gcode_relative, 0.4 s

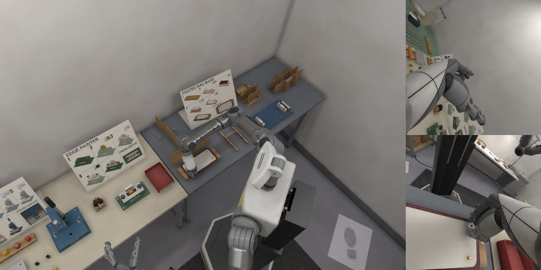R 475 -154 47, 0 0 -100, -68 74 0, 13, tips 16 35 134, 26 64 135, 6 64 135, -11 47 60. L 508 452 488, 57 -81 17, -82 -57 2, 104, tips 9 10 133, 25 -112 135, 7 -113 135, -11 -113 131. Base. Camera 146 596 1735, 19 -51 -84, -91 -41 4

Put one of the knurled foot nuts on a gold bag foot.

T1 G91 G1 X0.2 Y0.1 Z-1.0 A-0.1 B0.0 C-6.0 S0.1
